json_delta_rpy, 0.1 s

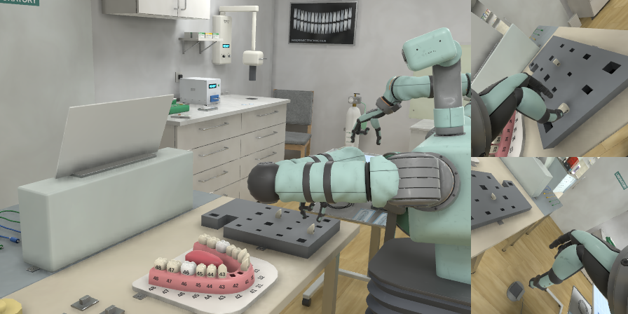R 350 -369 246, -1 -1 -100, 99 11 -1, 48, tips 13 -2 104, 13 80 105, 5 37 62. L 380 -7 83, 0 0 -100, -100 2 0, 18, tips 12 -18 104, 13 -60 105, 5 -37 62. Base. Camera -104 1231 556, 50 -84 -23, -86 -52 2

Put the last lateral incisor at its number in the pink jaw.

{"left": {"position": {"x": -0.1, "y": -0.6, "z": -4.7}}}
